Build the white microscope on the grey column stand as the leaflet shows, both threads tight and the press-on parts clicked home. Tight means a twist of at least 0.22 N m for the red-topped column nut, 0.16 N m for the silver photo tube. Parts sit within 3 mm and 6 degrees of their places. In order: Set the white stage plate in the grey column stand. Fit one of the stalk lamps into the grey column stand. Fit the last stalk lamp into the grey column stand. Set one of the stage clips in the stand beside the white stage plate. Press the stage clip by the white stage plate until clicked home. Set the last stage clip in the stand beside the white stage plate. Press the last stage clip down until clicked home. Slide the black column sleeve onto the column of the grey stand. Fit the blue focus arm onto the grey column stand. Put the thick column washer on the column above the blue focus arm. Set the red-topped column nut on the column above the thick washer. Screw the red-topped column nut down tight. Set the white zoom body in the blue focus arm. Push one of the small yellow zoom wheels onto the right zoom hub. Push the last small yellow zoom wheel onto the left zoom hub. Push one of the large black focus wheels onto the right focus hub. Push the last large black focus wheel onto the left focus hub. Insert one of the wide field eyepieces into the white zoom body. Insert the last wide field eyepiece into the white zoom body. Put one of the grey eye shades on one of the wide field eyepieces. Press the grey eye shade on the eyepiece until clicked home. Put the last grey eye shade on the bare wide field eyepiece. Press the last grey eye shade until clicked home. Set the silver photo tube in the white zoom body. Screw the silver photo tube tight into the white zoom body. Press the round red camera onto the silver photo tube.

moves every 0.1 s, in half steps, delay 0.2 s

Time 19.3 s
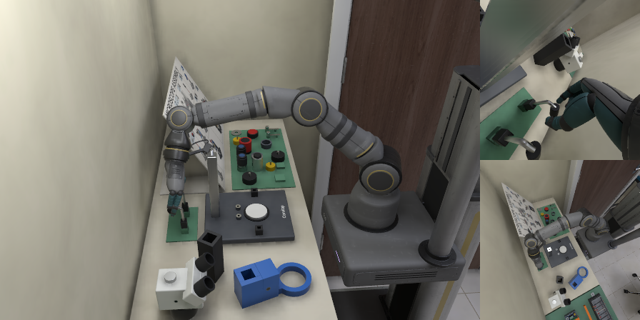C535 R459673451477597498505500400020t513517605i513561605m505537563e544621484

Rt500505500i500495500
Rt500505500i500495500
Rt500504500i500495500
Rt500504500i500495500
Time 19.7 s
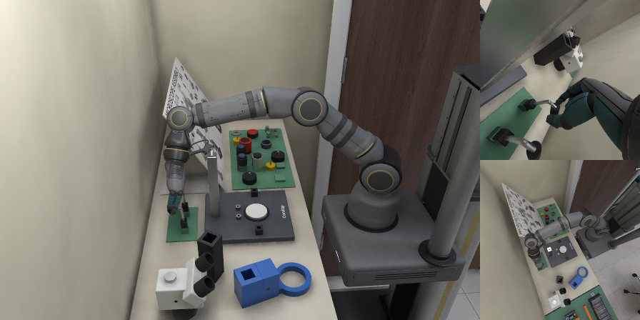C535 R459673451477597498505500400012t513522605i513557606m505537563e544621484

Rt499504500i500494500
Rt499504500i500494500
Rt500501499i500498499
Rt501506498i501493497m500500499
